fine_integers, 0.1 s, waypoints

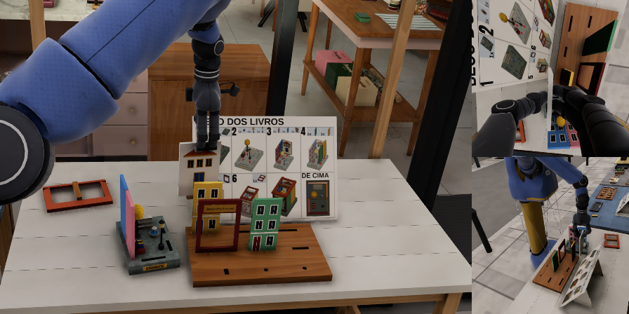R 652 -636 263, -2 -1 -100, -100 -3 2, 2, tips 0 -14 176, 15 10 178, -15 11 178. Base. Camera -678 -368 993, 84 -23 -49, -21 -97 8
65198,-63599,26346,22360,-21754,-19,151,0,-1360,17614,1517,1001,17797,-1517,1079,17783,0,0,0

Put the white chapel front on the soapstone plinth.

66304,-59863,27108,22336,-21875,-122,0,0,1379,16157,1517,-1304,16694,-1517,-915,16807,-8,76,1
